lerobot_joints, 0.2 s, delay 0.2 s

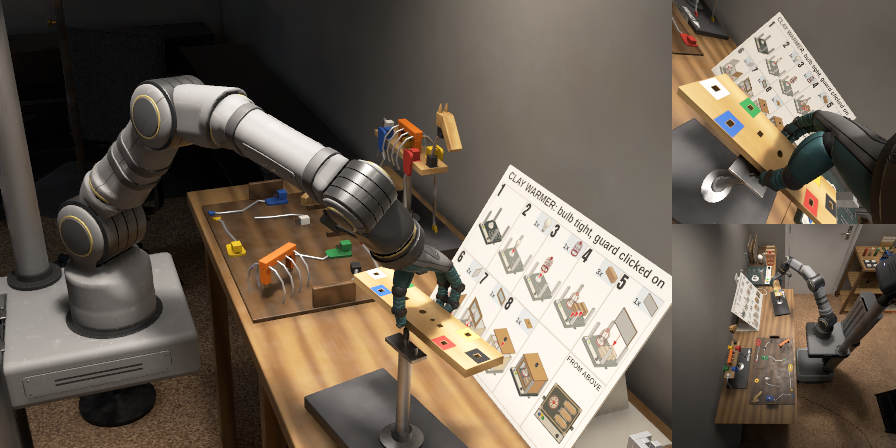R joints 49 32 -12 70 43 70 -82, 422 -365 222, -1 0 -100, 98 20 -1, 50, tips 13 8 104, 20 71 105, 5 71 105. Torso joints 575. Base. Camera 43 -1132 761, 29 85 -44, 95 -33 0
{"j1.pos": 48.8, "j2.pos": 32.2, "j3.pos": -11.7, "j4.pos": 69.9, "j5.pos": 43.3, "j6.pos": 69.9, "j7.pos": -82.1, "grip.pos": 62, "thumb_x.pos": 13.3, "thumb_y.pos": 8.1, "thumb_z.pos": 104.4, "index_x.pos": 19.7, "index_y.pos": 70.8, "index_z.pos": 105.1, "middle_x.pos": 4.9, "middle_y.pos": 70.7, "middle_z.pos": 105.2, "t1.pos": 575.0, "forward.pos": 0.0, "left.pos": 0.0, "turn_left.pos": 0.0}

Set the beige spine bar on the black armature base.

{"j1.pos": 48.7, "j2.pos": 32.0, "j3.pos": -11.7, "j4.pos": 70.8, "j5.pos": 43.3, "j6.pos": 69.3, "j7.pos": -82.5, "grip.pos": 44, "thumb_x.pos": 15.2, "thumb_y.pos": 36.2, "thumb_z.pos": 98.4, "index_x.pos": 18.8, "index_y.pos": 56.3, "index_z.pos": 103.3, "middle_x.pos": 5.2, "middle_y.pos": 56.2, "middle_z.pos": 102.2, "t1.pos": 575.0, "forward.pos": -0.1, "left.pos": 0.1, "turn_left.pos": 0.0}
